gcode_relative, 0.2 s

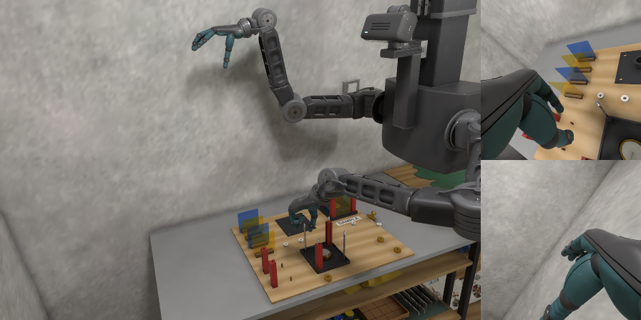R 666 -286 709, 59 -6 -80, 80 -7 59, 96, tips 15 -12 123, 21 106 124, 4 106 125, -13 107 122. L 507 31 168, 1 0 -100, -70 71 0, 19, tips 15 -23 124, 15 -71 126, 6 -44 74, -10 -41 66. Base. Camera 936 878 830, -25 -88 -39, -94 32 -10

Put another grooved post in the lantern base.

T2 G91 G1 X24.0 Y8.5 Z-3.3 A0.0 B-0.4 C-8.0 S18.6
